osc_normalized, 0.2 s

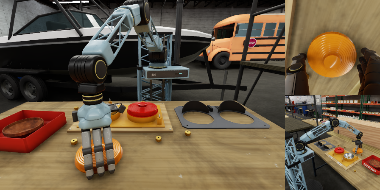R 835 -372 8, 2 0 -100, 98 22 2, 152, tips 0 -95 175, 30 96 175, 0 96 175, -30 96 175. Base. Camera 1264 -262 341, -95 10 -31, 11 99 -1

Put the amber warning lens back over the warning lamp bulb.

[0.000, 0.000, 0.000, 0.000, 0.000, 0.000, -1.00, 0.000, 0.043, -0.001, 0.000, -0.044, 0.007, 0.000, -0.043, 0.006, 0.000, -0.042, 0.006, 0.000, 0.000, 0.000]
